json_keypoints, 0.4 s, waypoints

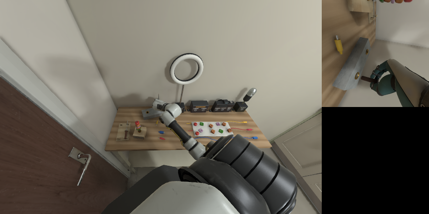R 528 -373 101, 64 -55 -54, 66 75 2, 7, tips 14 35 124, 24 57 125, 6 57 125, -10 43 56, -22 42 51. Base. Head -36 47. Camera 55 -51 697, 55 -39 -74, -59 -81 0
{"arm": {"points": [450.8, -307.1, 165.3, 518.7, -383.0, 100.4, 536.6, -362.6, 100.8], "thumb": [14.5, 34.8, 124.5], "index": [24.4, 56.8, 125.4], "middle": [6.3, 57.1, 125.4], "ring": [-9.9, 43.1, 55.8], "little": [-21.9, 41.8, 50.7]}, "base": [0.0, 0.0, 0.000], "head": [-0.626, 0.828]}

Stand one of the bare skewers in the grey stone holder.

{"arm": {"points": [448.7, -309.0, 154.9, 519.4, -380.2, 88.2, 532.5, -365.1, 89.1], "thumb": [16.6, 48.6, 119.9], "index": [22.5, 48.5, 122.4], "middle": [5.9, 50.8, 122.2], "ring": [-10.3, 42.6, 55.8], "little": [-21.3, 41.2, 51.2]}, "base": [0.1, 0.0, 0.000]}
